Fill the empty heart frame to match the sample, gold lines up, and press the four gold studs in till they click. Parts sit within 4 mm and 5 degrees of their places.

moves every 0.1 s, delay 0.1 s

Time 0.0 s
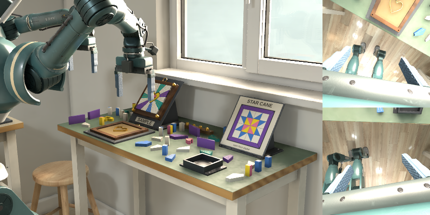C514 R478584604500600500584500445110e460510534 L424576687500600501584500446110e351535701

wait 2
R503500502501498499500
R507500505503496497500
R511500508506494495500
R514499510508492492500e499504493
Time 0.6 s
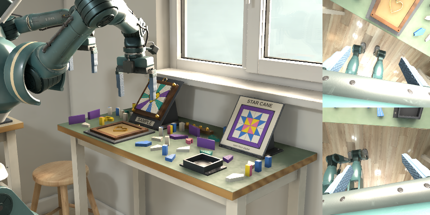C514 R480584605502600502585499448110e461511533 L424576687500600501584500446110e351535701

R518497513510489490500e498505493
R522495517511485487500e500508492
R525493521512483485500e502511490
R526489524513481482500e502511490
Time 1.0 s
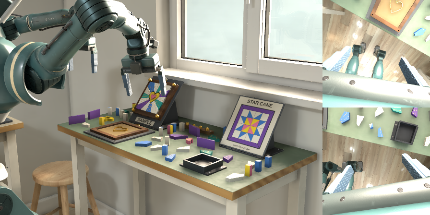C514 R489582612518596520593490465110e461514530 L424576687500600501584500446110e351535701

R526484526514478478500e501513489
R525478529515475475500e501515488
R523472532515473471500
R519466533515471467500
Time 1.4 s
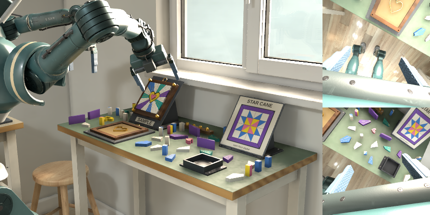C514 R500574624536580548592463493110e462519526 L424576687500600501584500446110e351535701

R512461533514470464500
R504456533513470460500e505521491
R494452532513469456500e507524493
R482450529513468452500e507524494
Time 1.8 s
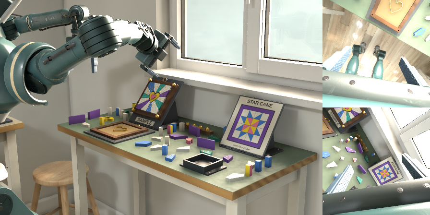C514 R505560636543550575562423515110e464528522 L424576687500600501584500446110e351535701

R471451524514469449500e507523496
R459453520515470446500e508524498
R447458514515471444500e510526501
R438465507516471443500e511525503
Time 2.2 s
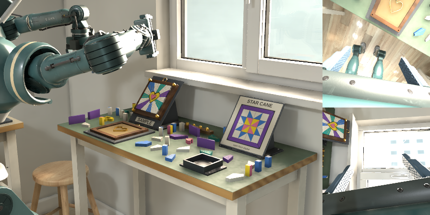C514 R490536648517501599473404506110e467538520 L424576687500600501584500446110e351535701

R432473499519472443500e511522506
R428483492520471444500e512521508
R429495485520471446500e513520511
R432509479520471446500e513517512
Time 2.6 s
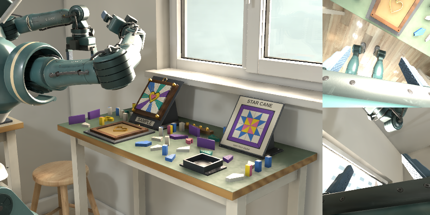C514 R461526647466482592417460461110e471547522 L424576687500600501584500446110e351535701

R438523475520471447500e513515514
R449535473518471449500e513512516
R461545472516471450500e513510517
R474550472515471451500
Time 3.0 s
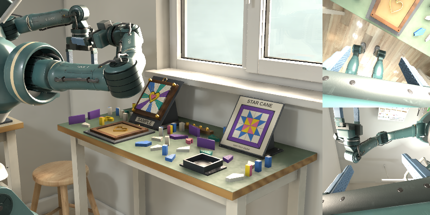C514 R436538636424506565442538428110e477554527 L424576687500600501584500446110e351535701

R487553474513471454500
R500552476510472456500
R512548479507474458500e510503518
R521543482505475460500e509499517 Le500498500
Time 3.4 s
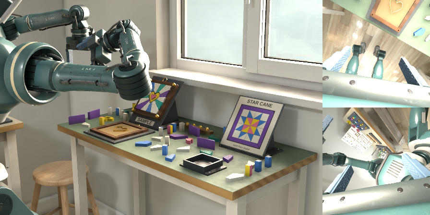C514 R431560625423552536512568428110e481557535 L424576687500600501584500446110e351535701

R528536485503477463500e507498517
R532529487501480466500e506499516
R534522489498482469500e506497515
R534515490497484472500e504495514
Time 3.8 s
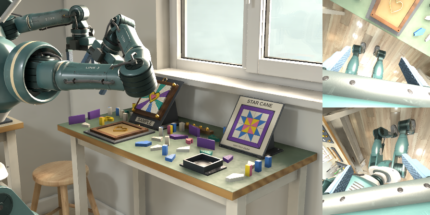C514 R442574620448583519562552441110e485556541 L424576687500600501584500446110e351535701

R533509492497487475500e504496512
R530504494496489478500e504496511
R526501495496491482500
R522499496496493485500
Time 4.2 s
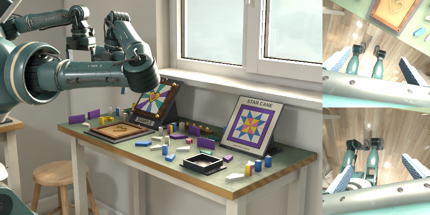C514 R457578616483598505589517457110e487554547 L424576687500600501584501446110e351535701

R517498496497495488500
R513498497498497491500
R507498499499498495500
R503499500
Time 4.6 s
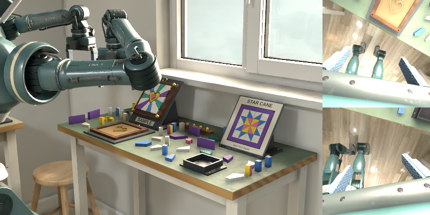C514 R464578614499600500593501463110e487553549 L424576687500600501584500446110e351535701

R501500500
hold
hold
B501500499
B507501496
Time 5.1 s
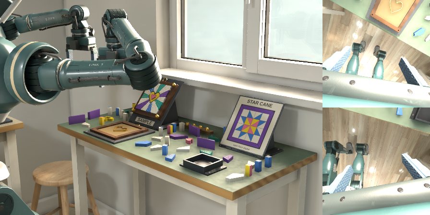C514 R464578614500600500593500463110e487553549 L424576687500600501584500446110e351535701

B519504490
B532506483
B543508476
B552509471
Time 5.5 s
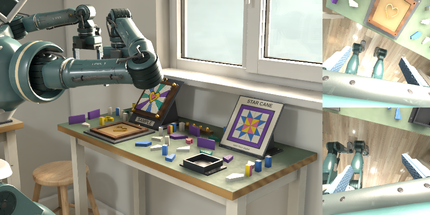C514 R469577619500600500592500460110e489553553 L431576693500600501582500443110e357535708

B558510467
B562510465
B563510465
B561510466
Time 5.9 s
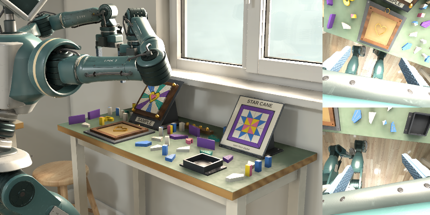C514 R482577631500600500587500451110e495553563 L451576709500600501576500435110e378535730

B557509468
B550509472
B541507477
B530505483
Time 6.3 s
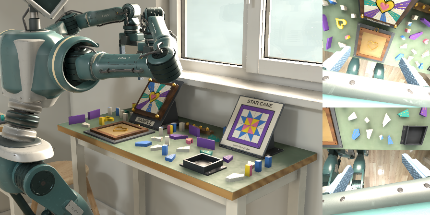C514 R495578642499600500582501443110e502553573 L472577722500600501569501428110e402535751

B517503490
hold
hold
hold
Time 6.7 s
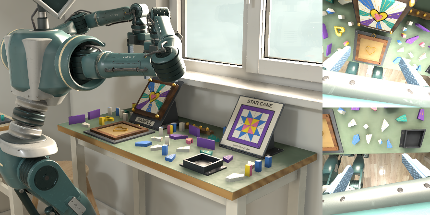C514 R499578645500600500581501441110e504553576 L478576725500600501568500426110e411535757

hold
hold
hold
hold
L499500501
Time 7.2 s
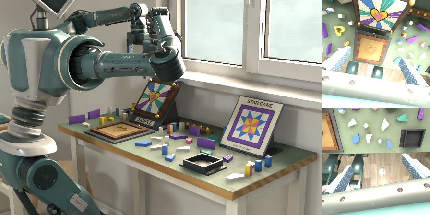C514 R498578644500600500581500441110e504553576 L477576725500600501568500426110e411535757

L497499504
L493498508499501500500
L487497513
L482496518499502500500
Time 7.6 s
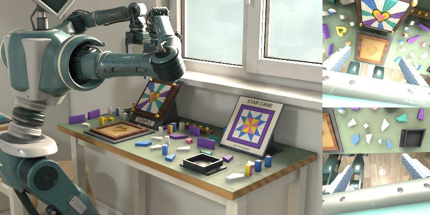C514 R498578644500600500581501441110e504553576 L475576728500600500567500426110e409535758

L477495522498503500500
L472495525498503500500
L466496527498503500500
L461496528498503500500
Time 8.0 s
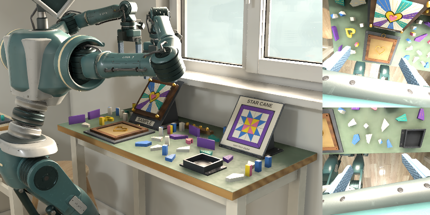C514 R498578644500600500581501441110e504553576 L466574736501600498565498424110e399536766

L458496528499503499500
L454498527499504500500
L450499525499504500500
L448500522500504500500
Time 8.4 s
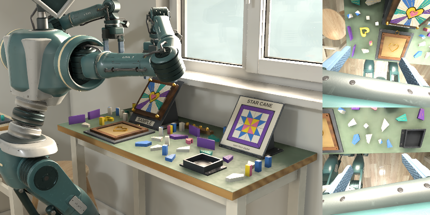C514 R498578644500600500581501441110e504553576 L445573750502600496560495420110e379539775

L447501519501503500500
L448503515501503500500
L449504512501503500500
L451505508501503501500
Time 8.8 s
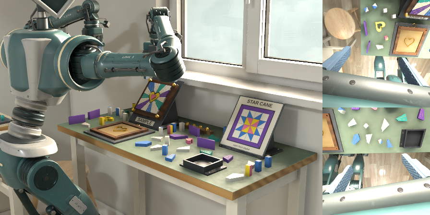C514 R498578644500600500581501441110e504553576 L426573757503600496556496417110e356544778

L455505505501503501500
L460506503501502501500
L465506500501501502500
L470505499501501502500
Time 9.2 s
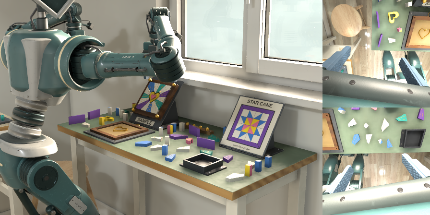C514 R498578644500600500581501441110e504553576 L404576760502600498553497415110e336549775

L476504499501501501500
L483503499501501501500
L490502499
L496501499
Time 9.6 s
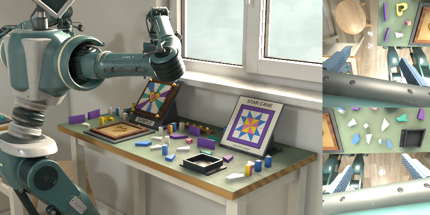C514 R498578644500600500581501441110e504553576 L395577759501600500551500414110e326552771

hold
hold
L500500500
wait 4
L505506500500496500460
L511514500500491500460
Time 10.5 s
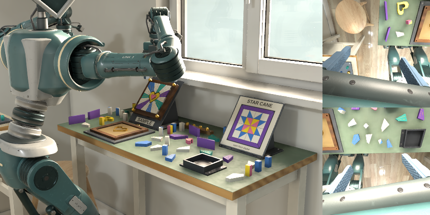C514 R498578644500600500581500441110e504553576 L394578759500600500552500414110e325552770

L521525499500484500460
L530534498500476500467
L537543498500471500500
L540549499500468500500
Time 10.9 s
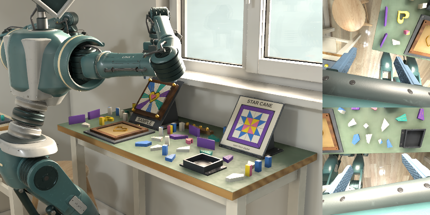C514 R498578644500600500581500441110e504553576 L402588758500600500570500429080e332553773

L541553498500466500500e539511511
L542555498501466500500e541512510
Re499497499 L542554498501467500500
L541552499500468499500
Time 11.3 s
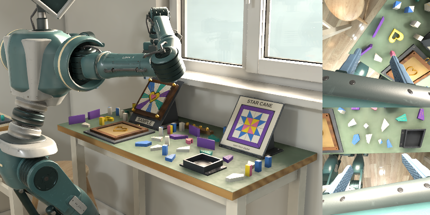C514 R498578644500600500581500441110e504554576 L420610757499600500595501470065e348558778

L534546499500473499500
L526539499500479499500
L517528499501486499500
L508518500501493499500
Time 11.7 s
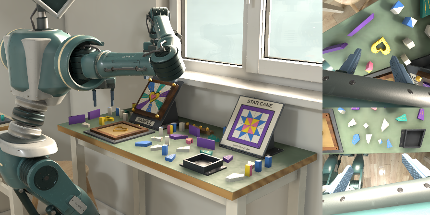C514 R498578644500600500581500441110e504553576 L435630757499600500600501510065e364566779

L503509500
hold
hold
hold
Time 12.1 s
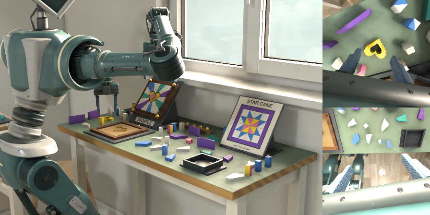C514 R498578644500600500581500441110e504553576 L437635757500600500599500516065e366568779

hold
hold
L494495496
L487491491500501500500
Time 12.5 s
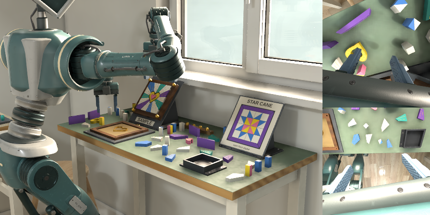C514 R498578644500600500581501441110e504553576 L437635757500600500599500516065e366568779

R500500500 L479493485500502500500
L475498482500503500500
L480504486
L490508492499501501500
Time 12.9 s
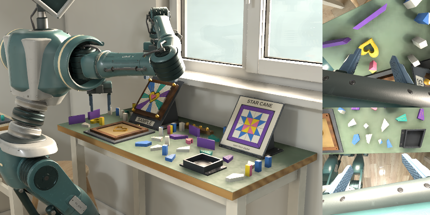C514 R498578644500600500581501441110e504553576 L429633751500600500599499513065e359567779

L496507497
hold
hold
hold
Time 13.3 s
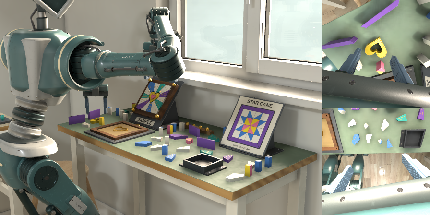C514 R498578644500600500581501441110e504553576 L426635749500600500599500512065e358568779

L500505499
L500510499
L500515499
L500517500
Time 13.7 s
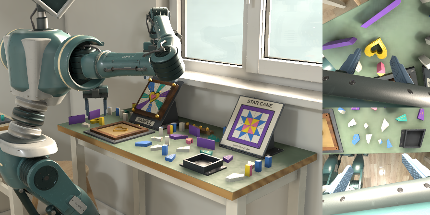C514 R498578644500600500581501441110e504553576 L426638749500600500599500512065e358569778

L500515500
L500509500
L500504500
L500502500
